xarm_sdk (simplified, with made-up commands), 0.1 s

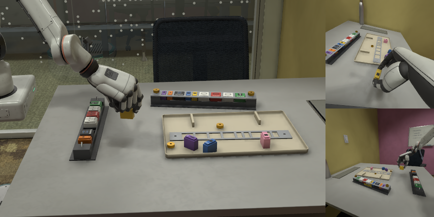R 554 -239 120, 13 35 -93, 95 -32 1, 23, tips 22 36 176, 22 95 178, 9 64 89, -14 60 80, -31 59 72. Base. Camera 558 -1625 741, 8 91 -41, 100 -9 -2
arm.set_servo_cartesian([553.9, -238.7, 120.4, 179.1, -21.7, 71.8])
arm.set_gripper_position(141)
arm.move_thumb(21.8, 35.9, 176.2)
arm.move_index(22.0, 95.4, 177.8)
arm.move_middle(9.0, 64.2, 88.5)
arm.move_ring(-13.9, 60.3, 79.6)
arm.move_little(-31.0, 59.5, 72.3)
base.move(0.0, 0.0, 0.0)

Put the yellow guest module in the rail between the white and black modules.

arm.set_servo_cartesian([503.1, -220.7, 118.8, 180.1, -22.3, 77.7])
arm.set_gripper_position(47)
arm.move_thumb(22.7, 52.4, 172.6)
arm.move_index(23.8, 79.9, 174.0)
arm.move_middle(9.1, 63.7, 89.2)
arm.move_ring(-14.1, 60.3, 79.5)
arm.move_little(-30.3, 59.1, 72.7)
